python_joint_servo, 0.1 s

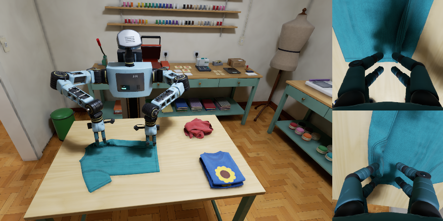R joints 109 40 -115 97 103 -76 40, 497 -174 84, 1 0 -100, 98 22 1, 33, tips 19 -25 131, 19 25 131, -19 25 131, -19 -25 131. L joints 102 24 -109 77 103 -79 49, 547 113 77, 0 0 -100, -100 1 0, 16, tips 18 16 131, 19 -16 131, -19 -17 131, -19 16 131. Torso joints 619. Base. Camera 1333 63 788, -84 14 -53, 14 99 4
right.servo_j([1.903, 0.696, -2.002, 1.693, 1.794, -1.328, 0.693])
right.gripper.move(0.033)
right.move_thumb(0.019, -0.025, 0.131)
right.move_index(0.019, 0.025, 0.131)
right.move_middle(-0.019, 0.025, 0.131)
right.move_ring(-0.019, -0.025, 0.131)
left.servo_j([1.772, 0.419, -1.901, 1.339, 1.806, -1.374, 0.854])
left.gripper.move(0.016)
left.move_thumb(0.018, 0.016, 0.131)
left.move_index(0.019, -0.016, 0.131)
left.move_middle(-0.019, -0.017, 0.131)
left.move_ring(-0.019, 0.016, 0.131)
torso.move(0.619)
base.move(0.000, 0.000, 0.000)

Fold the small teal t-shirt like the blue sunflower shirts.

right.servo_j([1.901, 0.738, -2.023, 1.766, 1.771, -1.309, 0.814])
left.servo_j([1.772, 0.419, -1.901, 1.338, 1.806, -1.375, 0.853])
left.gripper.move(0.017)
left.move_index(0.019, -0.017, 0.131)
